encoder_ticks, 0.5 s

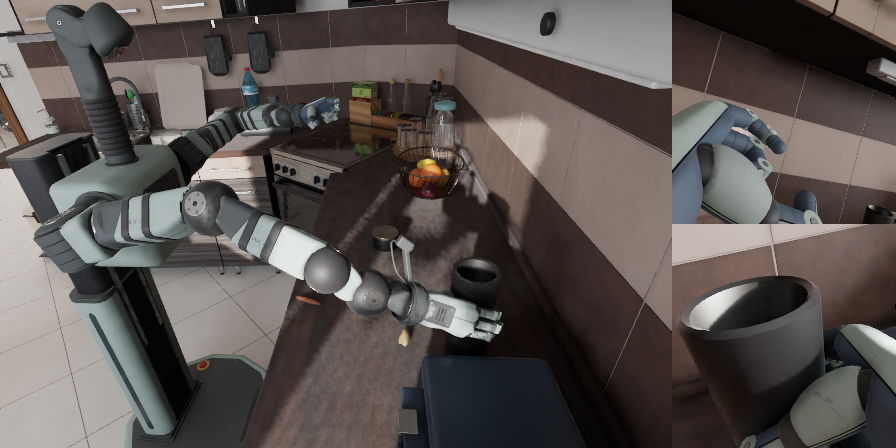R joints 108 -1 -40 48 -34 15 89, 789 -249 983, 52 67 -53, 79 -61 1, 73, tips 13 -9 104, 18 76 105, 3 77 105, -10 74 102. L joints 128 82 67 126 2 5 -16, 500 180 1202, 33 -93 -16, -86 -22 -45, 23, tips 13 -15 94, 14 -63 95, 5 -37 60, -9 -34 54. Torso joints 664. Camera 642 -738 1431, -13 86 -50, 99 11 -7
3275,2038,1598,2590,1658,2215,3063,73,13,-9,104,18,76,105,3,77,105,-10,74,102,3503,2985,2808,3476,2065,2104,1863,23,13,-15,94,14,-63,95,5,-37,60,-9,-34,54,664

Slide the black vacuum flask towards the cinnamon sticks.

3328,2020,1591,2644,1627,2216,3046,51,14,24,106,17,54,104,3,65,104,-10,68,102,3445,2906,2755,3407,1979,1985,1606,33,13,-8,92,12,-71,93,5,-37,63,-9,-34,56,664
